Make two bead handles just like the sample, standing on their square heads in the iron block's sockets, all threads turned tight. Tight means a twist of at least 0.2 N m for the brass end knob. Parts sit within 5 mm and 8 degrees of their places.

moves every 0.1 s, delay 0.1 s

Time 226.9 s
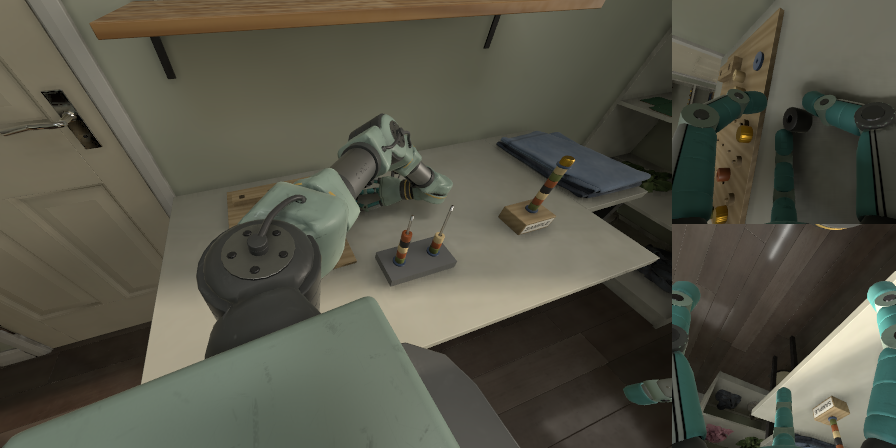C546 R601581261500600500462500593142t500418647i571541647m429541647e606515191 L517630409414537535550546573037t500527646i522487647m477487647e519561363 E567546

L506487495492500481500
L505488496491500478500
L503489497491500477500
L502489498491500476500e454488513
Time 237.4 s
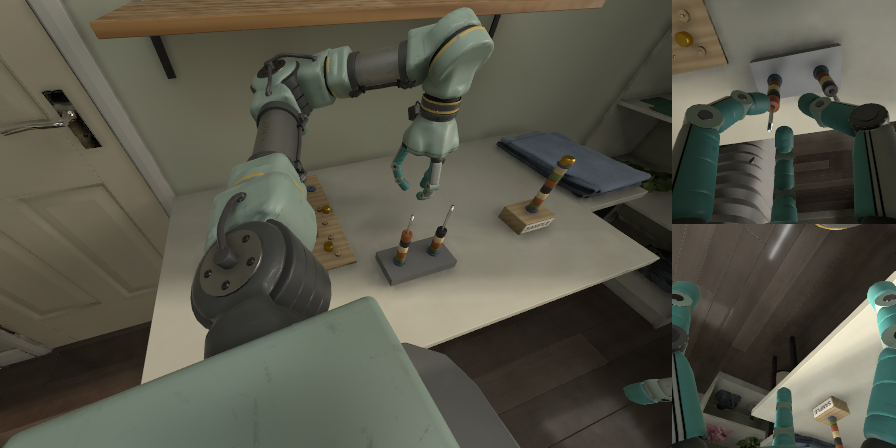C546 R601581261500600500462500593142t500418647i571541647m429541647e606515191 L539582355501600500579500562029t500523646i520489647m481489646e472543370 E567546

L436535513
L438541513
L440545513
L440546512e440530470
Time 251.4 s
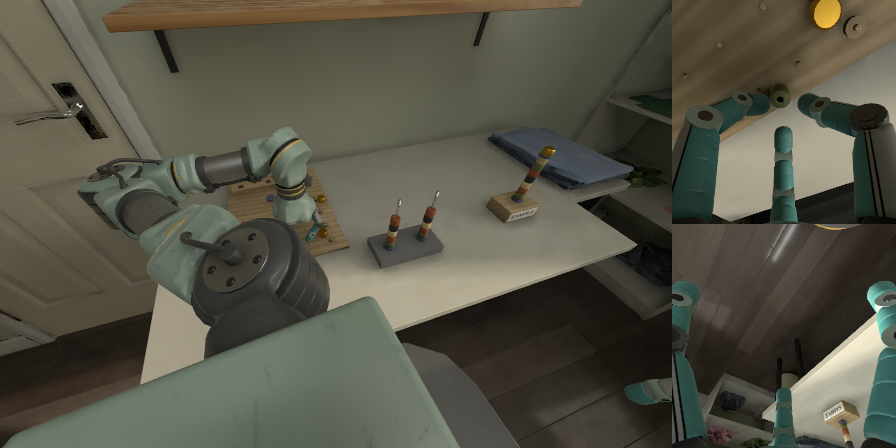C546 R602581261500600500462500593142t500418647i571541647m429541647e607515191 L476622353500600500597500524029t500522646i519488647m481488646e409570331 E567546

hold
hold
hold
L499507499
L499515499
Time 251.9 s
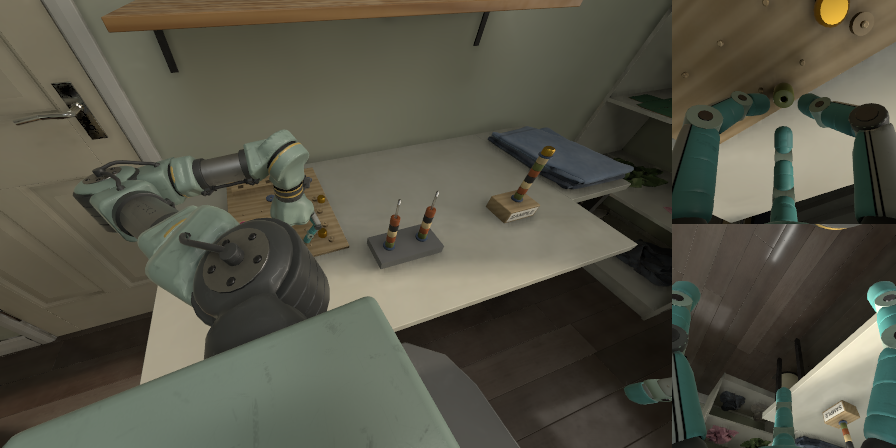C546 R602581261500600500462500593142t500418647i571541647m429541647e607515191 L475622353500600500597500524029t500522646i519488647m481488646e409570331 E567546

L499521499
L500521499e500512497
L500515499
hold
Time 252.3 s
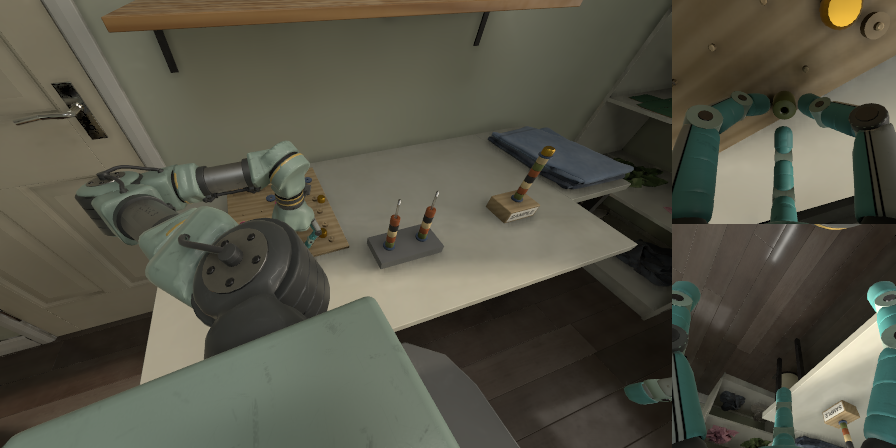C546 R602581261500600500462500593142t500418647i571541647m429541647e607515191 L475628353500600500597500524029t500522646i519488647m481488646e409572330 E567546

hold
Lt500497500i497502500m502502500
Lt500491500i496503500m508505500
Lt500496500i496503500
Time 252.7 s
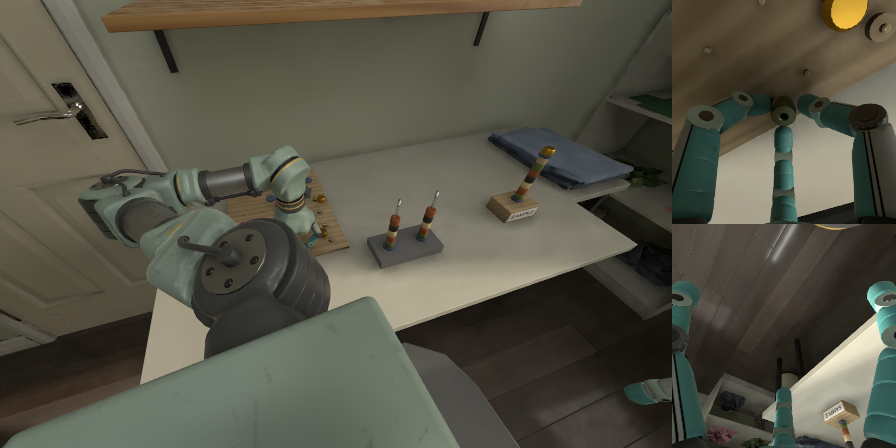C546 R602581261500600500462500593142t500418647i571541647m429541647e607515191 L475630353500600500597500524026t500521646i518489647m482489646e409573330 E567546

Lt500496500i496503500m503502500
Lt500498499i497502498
Lt500494497i491505495m506504496
Lt500492497i490506495m509505495
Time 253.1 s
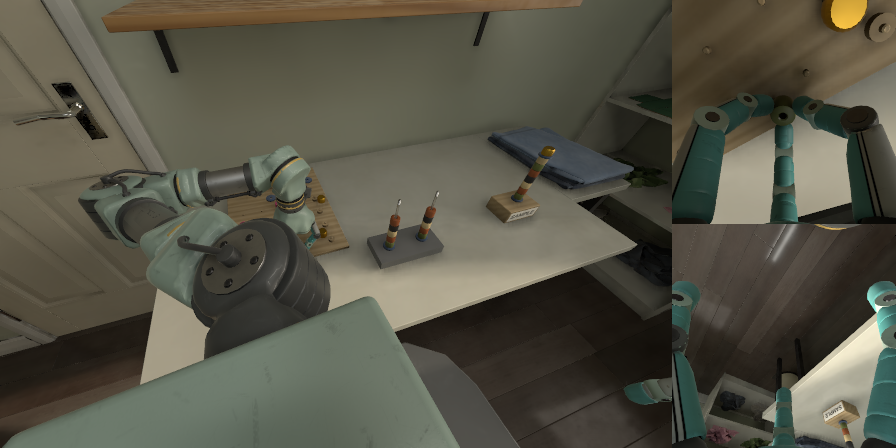C546 R602581261500600500462500593142t500418647i571541647m429541647e607515191 L475630353500600500597500524019t500517646i516491646m485492647e409573330 E567546

Lt500493497
L499497499
L499491499
L500481499
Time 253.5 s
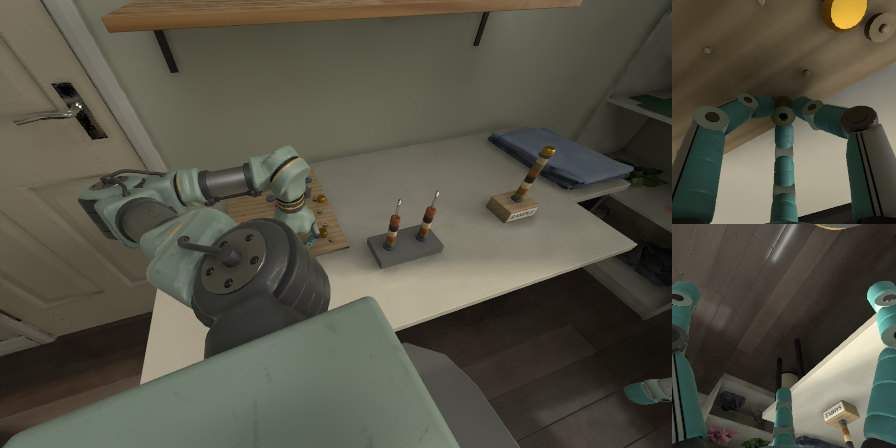C546 R602581261500600500462500593142t500418647i571541647m429541647e607515191 L475630353500600500597500524018t500516646i515491646m486492646e409573330 E567546

L505468501
L512458503e511483521
L525451506e523482535
L537449507e535482546
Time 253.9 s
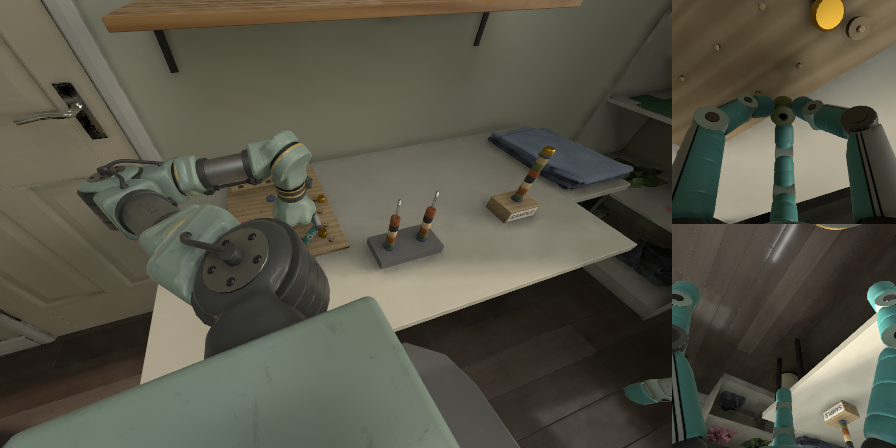C546 R602581261500600500462500593142t500418647i571541647m429541647e607515191 L477621354500600500597500524018t500516646i515491646m486492646e410570332 E567546

L547448505t500492496i490507494m509505495e544480553
L551448502t500493497i492506496m508504496e551478554
L553448501e556476552
L553448501e559474548
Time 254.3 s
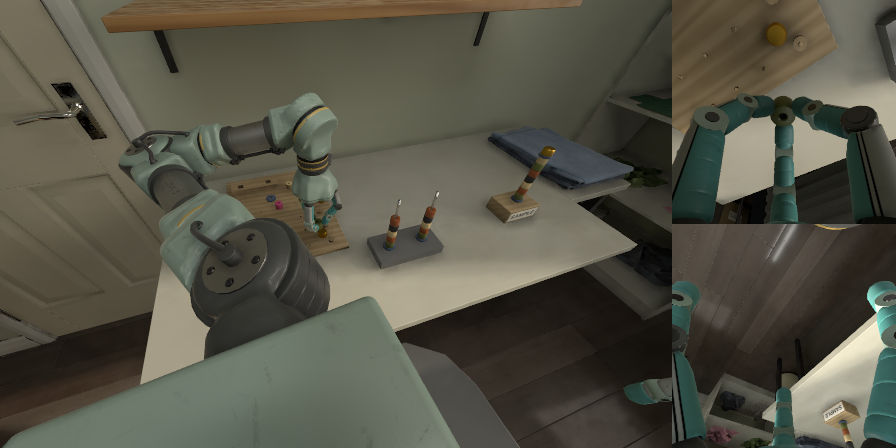C546 R602581261500600500462500593142t500418647i571541647m429541647e607515191 L490606356500600500597500524017t500516646i515491646m486492646e421564346 E567546

L554448502e563472545
L554448503
R499499499 L556452504
L559457505
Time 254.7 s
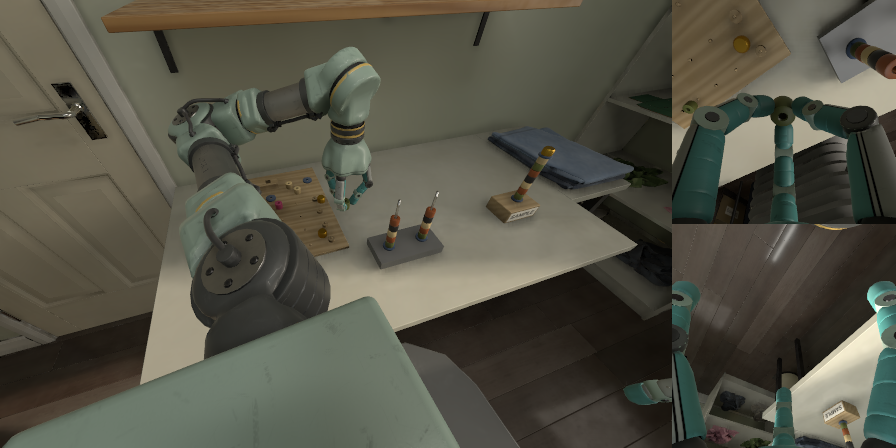C546 R602581261500600500462500593142t500418647i571541647m429541647e607515191 L507591357500600500597500524017t500516646i516491646m486492646e438556360 E567546

L564467506
L568477506
L571485506e570478515
L572490507e570478510
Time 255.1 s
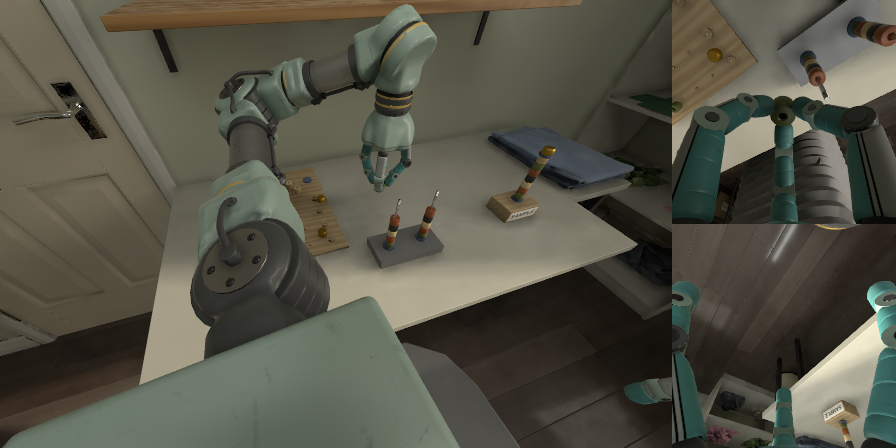C546 R602581261500600500462500593142t500418647i571541647m429541647e607515191 L526581359500600500597500524017t500516646i516491646m486492646e459548368 E567546

L572492507i490506495m508505496
L569493506t500491496i489507494m509506495
L559494505t500490495i488508493m510506494
L545495503i487508493m511506494
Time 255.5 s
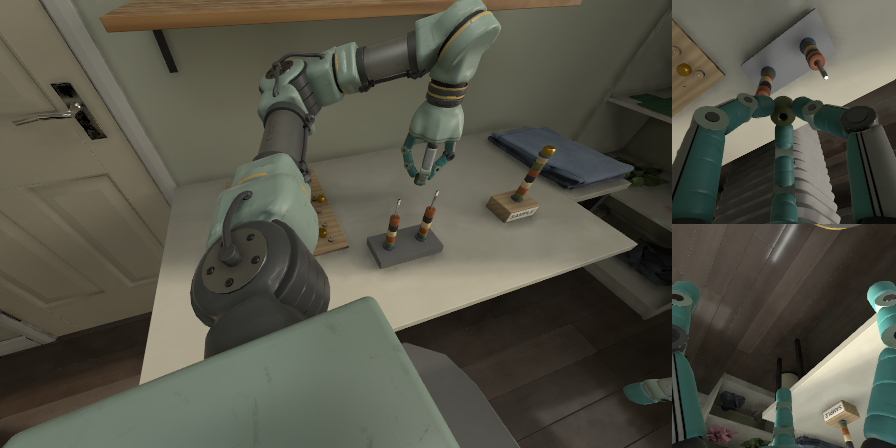C546 R601581261500600500462500593142t500418647i571541647m429541647e606515191 L547579361499600500597501524017t500516646i515491646m486492646e479542370 E567546

L528496502
Lt500493497i492506496m507504497
hold
hold
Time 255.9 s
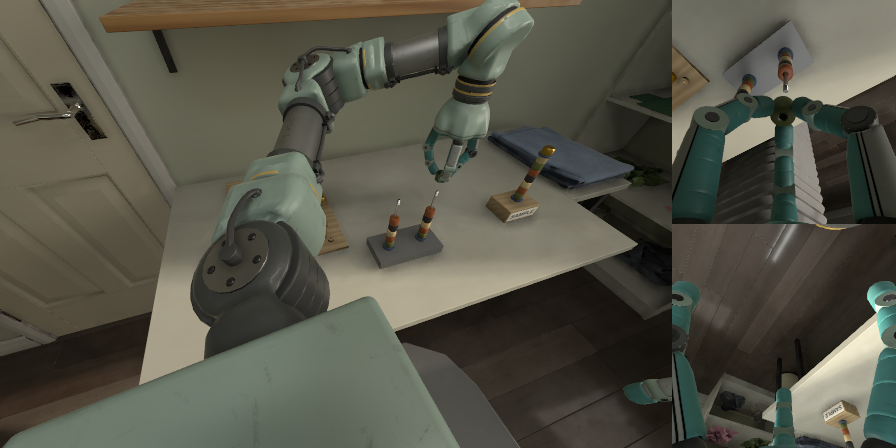C546 R601581261500600500462500593142t500418647i571541647m429541647e606515191 L556578362500600500597500524017t500516646i515491646m486492646e489540370 E567546

hold
hold
L500506498
L500514497
L499520497
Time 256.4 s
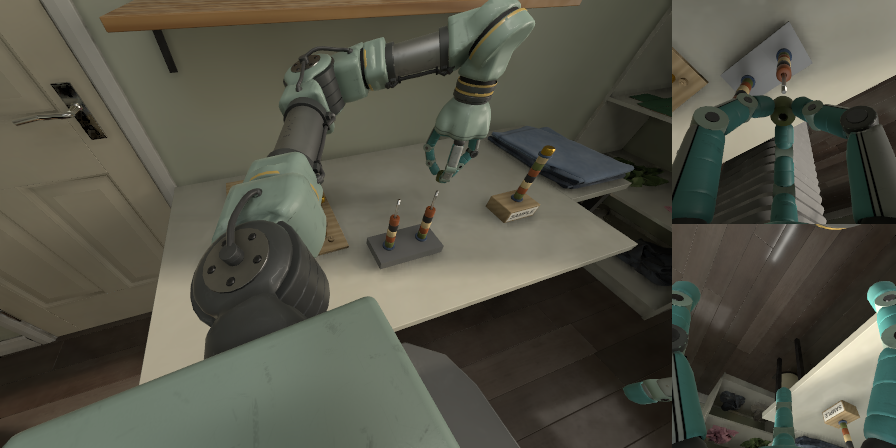C546 R601581261500600500462500593142t500418647i571541647m429541647e606515191 L557579362500600500597500524017t500516646i515491646m486492646e490540370 E567546

L499520498
L499517499
L499514499
hold
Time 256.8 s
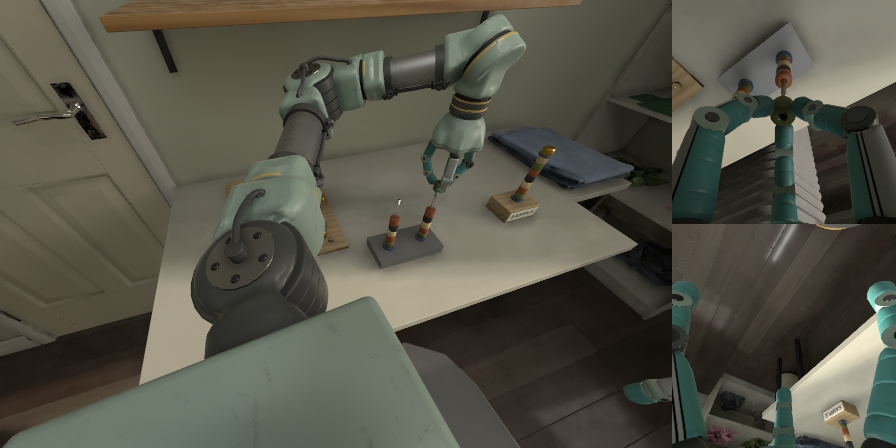C546 R601581261500600500462500593142t500418647i571541647m429541647e606515191 L557585362500600500597500524017t500516646i515491646m486492646e489543370 E567546

L499504498
hold
hold
hold
L500511499
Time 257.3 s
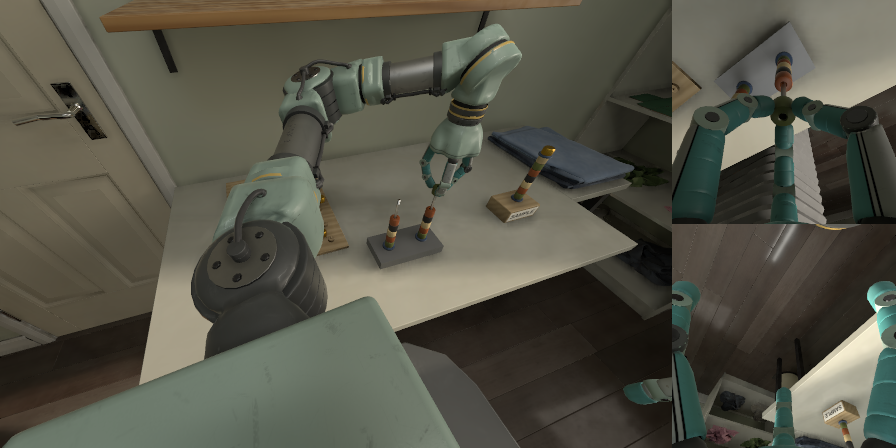C546 R601581261500600500462500593142t500418647i571541647m429541647e606515191 L556587362500600500597500524017t500516646i515491646m486492646e489545371 E567546

L500523499
L499532499
L499533499t500495498i494505497m506503498
L499524499t500498499i498502499m502501499
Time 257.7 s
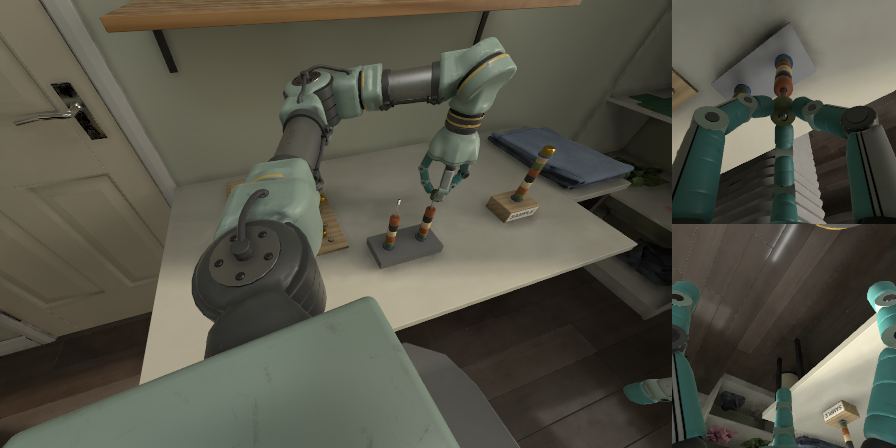C546 R601581261500600500462500593142t500418647i571541647m429541647e606515191 L557593362500600500597500524017t500516646i515491646m486492646e488547371 E567546

Lt500501500i501500500m499500500
Lt500502500i502499500m498499500
Lt500503500i503498500m497498500
Lt500503500m497498500
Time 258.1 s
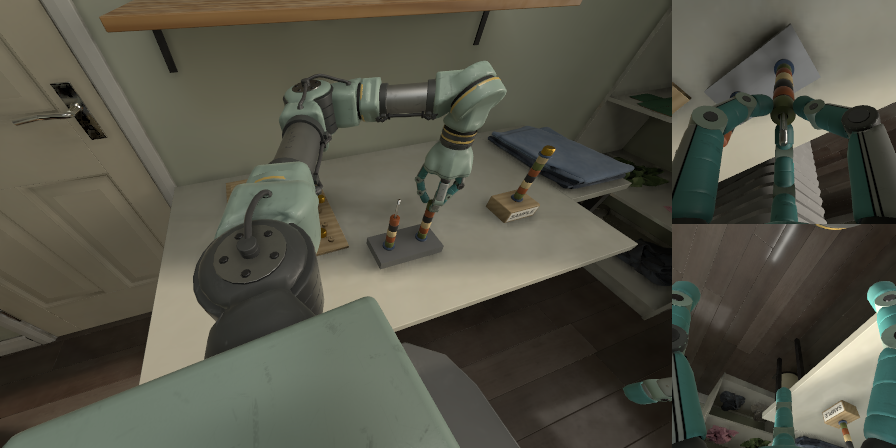C546 R601581261500600500462500593142t500418647i571541647m429541647e606515191 L556599362500600500597500524021t500518646i517490647m484491646e487550371 E567546

hold
Lt500502500m498499500
L500497499t500502500
L500487498m499499500
L499474498
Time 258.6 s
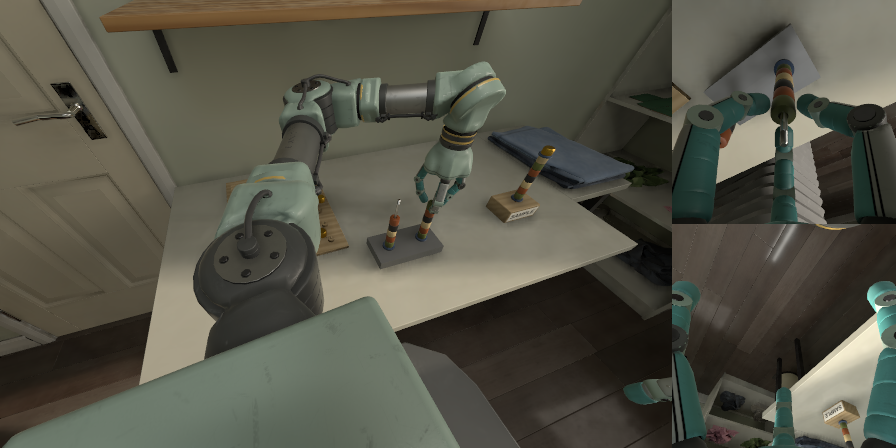C546 R601581261500600500462500593142t500418647i571541647m429541647e606515191 L556599362500600500597500524028t500522646i519489647m481489646e487550371 E567546

L498458498
L495448498
L485453497500501500500
L472465495
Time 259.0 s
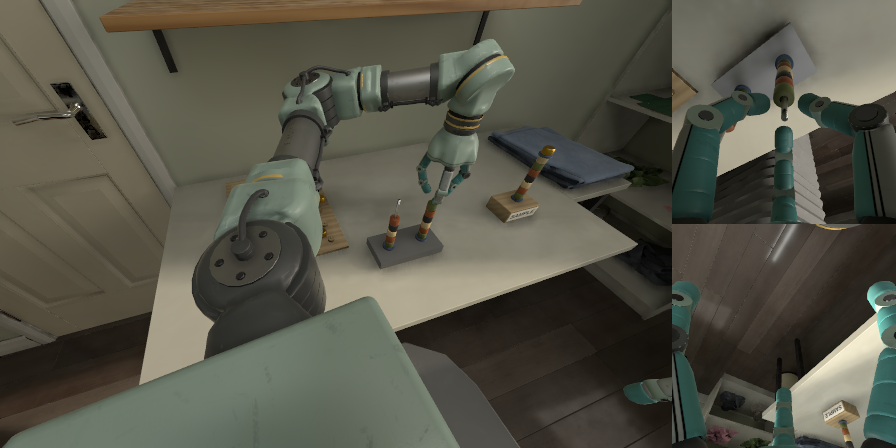C546 R601581261500600500462500593142t500418647i571541647m429541647e606515191 L556588362500600500597500524029t500523646i519489647m481489646e488544370 E567546

L454481493500503500500
L439493491500505500500
L429500490500506500500
L424503489500507501500
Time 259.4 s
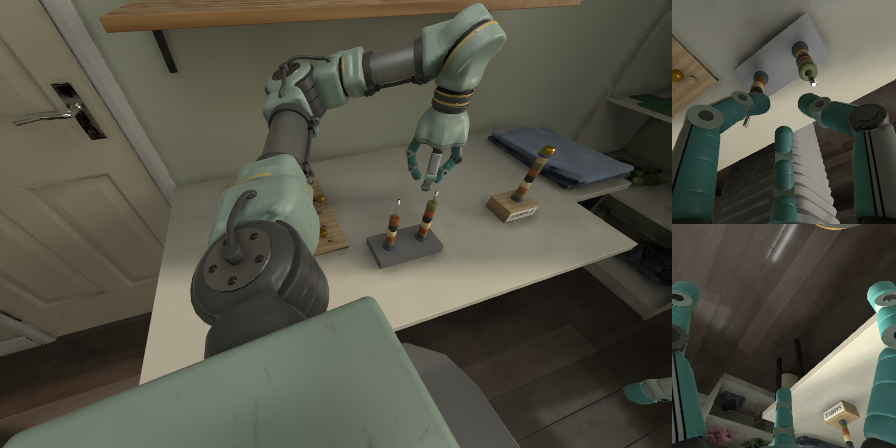C546 R601581261499600500462500593142t500418647i571541647m429541647e606515191 L545582361500600500598499522029t500523646i519489647m481489646e479543371 E567546

L423507488500507501500
L423510488500508501500
L425518488500508501500
L427526489499508501500
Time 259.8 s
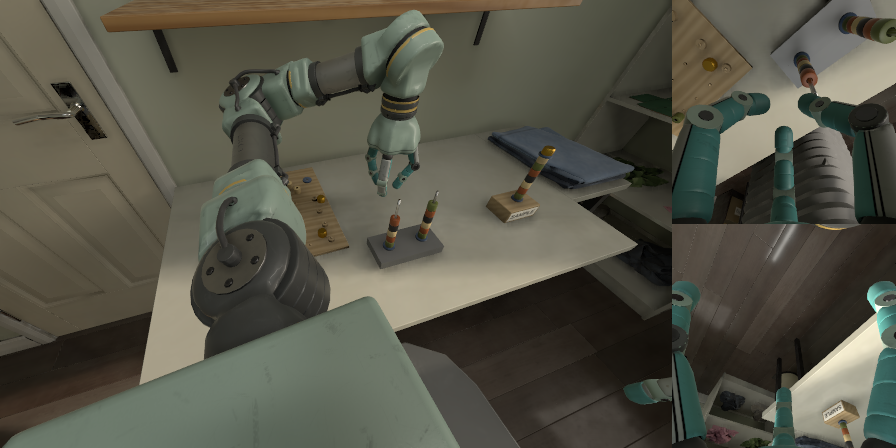C546 R601581261500600500462500593142t500418647i571541647m429541647e607515191 L523583358501600501599499515029t500523646i519489647m481489646e458549368 E567546

L429532491499508501500
L431535493499508500500e429527458
L431536496500508500500
L431537499500508500500
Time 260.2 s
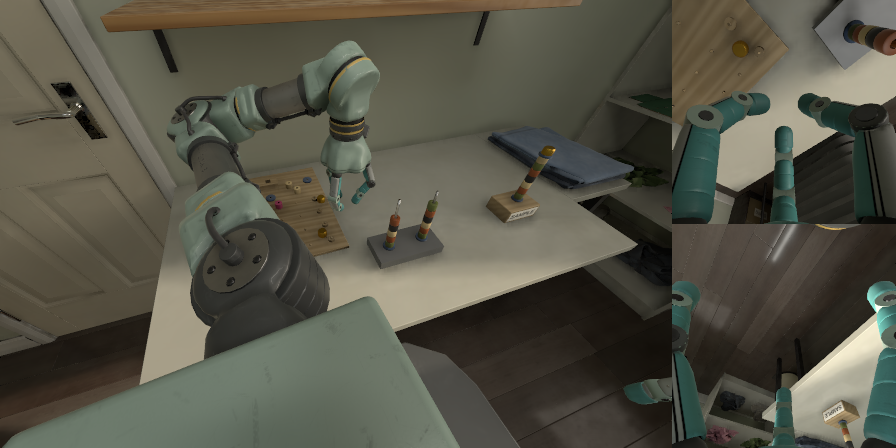C546 R602581261499600500462500593142t500418647i571541647m429541647e607515191 L502592356500600500600500506029t500523646i519489647m481489646e435556358 E567546

L431537499500508501500
L430536497500508500500e440514433
L430535493500508500500e445513429
L431534489501507500500e450512425
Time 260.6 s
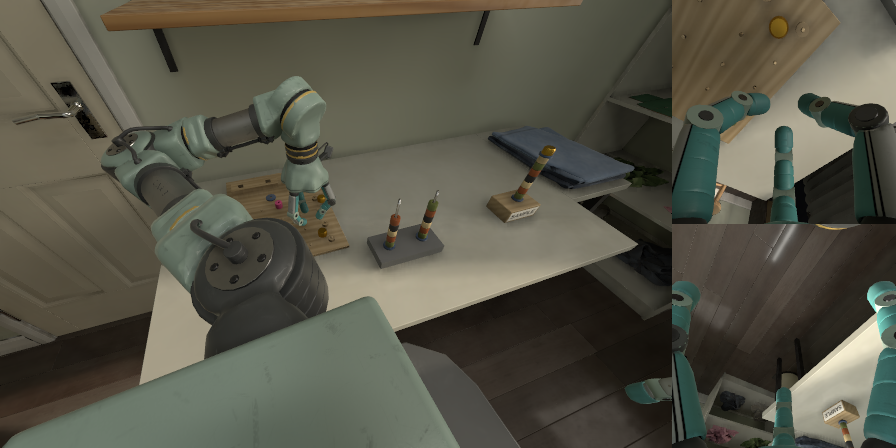C546 R602581261499600500462500593142t500418647i571541647m429541647e607515191 L479605356500600500600500497029t500523646i519489647m481489646e410563335 E567546

L433535484501507500500e458511424
L436535482501506501500e465509426
L448532482
L461527485
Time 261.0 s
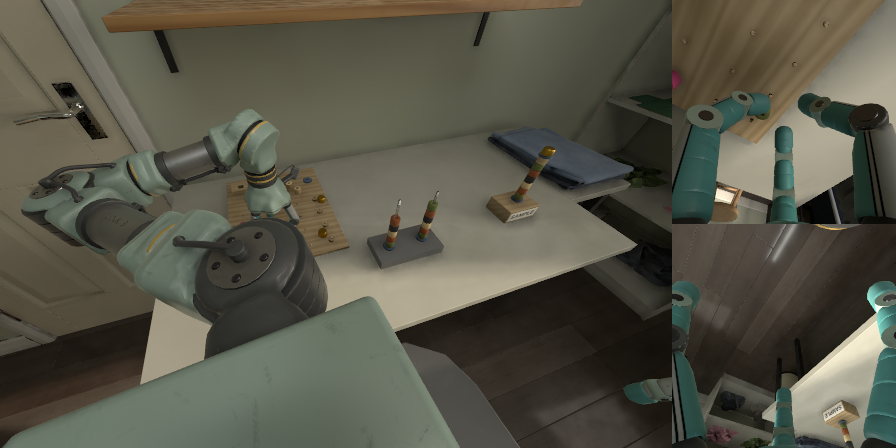C546 R602581261499600500462500593142t500418647i571541647m429541647e607515191 L459616352500600500599500490029t500523646i519489647m481489646e399567312 E567546

L477518489500501500500
hold
hold
hold
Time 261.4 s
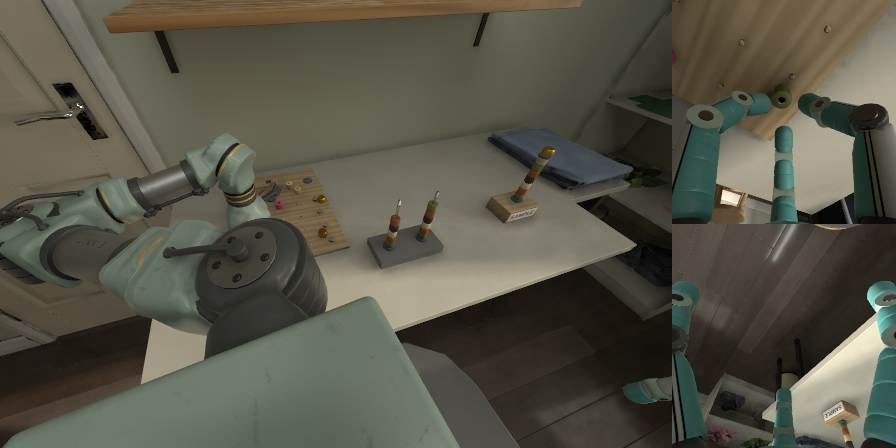C546 R602581261500600500462500593142t500418647i571541647m429541647e607515192 L451622349500600500599500488029t500523646i519489647m481489646e396568305 E567546

hold
hold
L499507499
L498515500e500500500
L499521500e500502500
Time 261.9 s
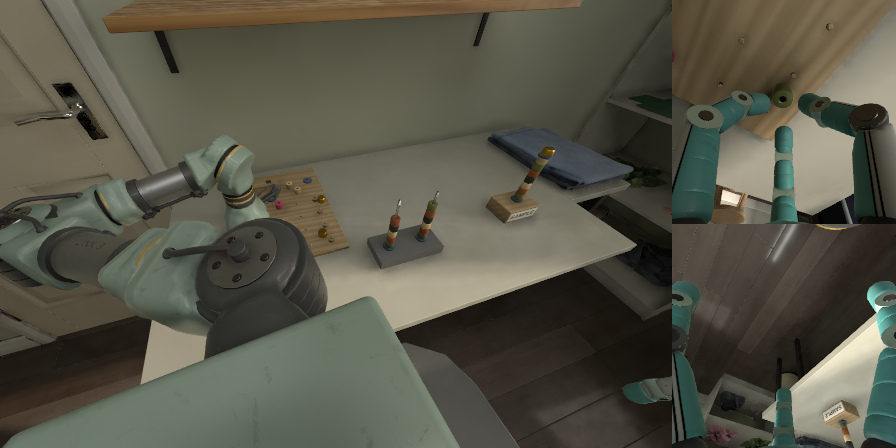C546 R602581261500600500462500593142t500418647i571541647m429541647e607515192 L451623349500600500599500488029t500523646i519489647m481489646e396568305 E567546

L499521500e500500501
L500515499
hold
hold
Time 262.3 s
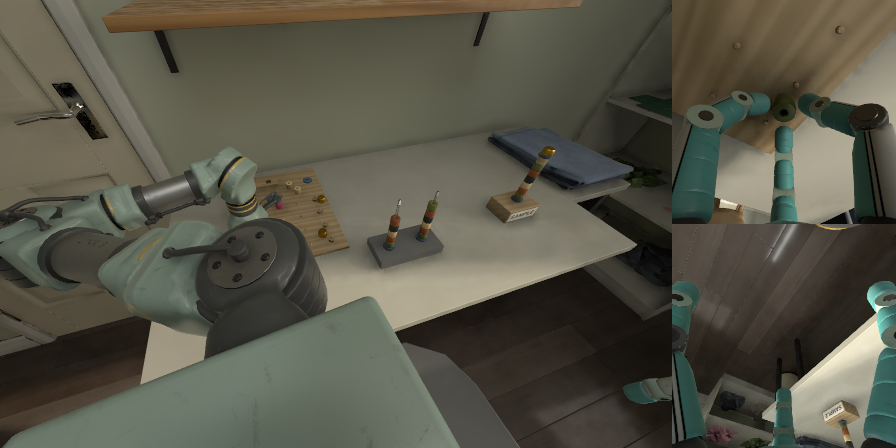C546 R602581261500600500462500593142t500418647i571541647m429541647e607515191 L451629349500600500599500488029t500523646i519489647m481489646e396569305 E567546

L499500499t500496500i496502500m503502500
Lt500495500i496503500m504502500
Lt500495500i495503500m504502500
Lt500495500i495503500m504503500
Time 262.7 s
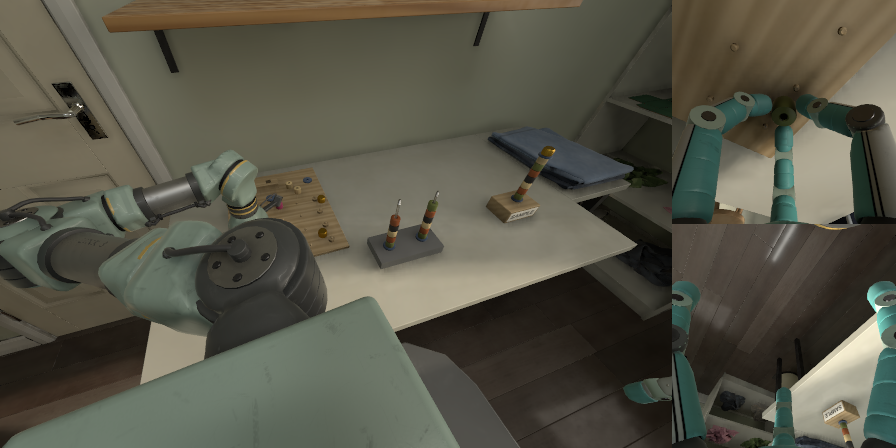C546 R602581261500600500462500593142t500418647i571541647m429541647e607515191 L451630349500600500599500488023t500520646i517490647m483490646e396569304 E567546

Lt500499500i499501500m504503500
Lt500497498i496503497m504502498
Lt500493496i490506494m509505495
Lt500490495i487507493m511506493
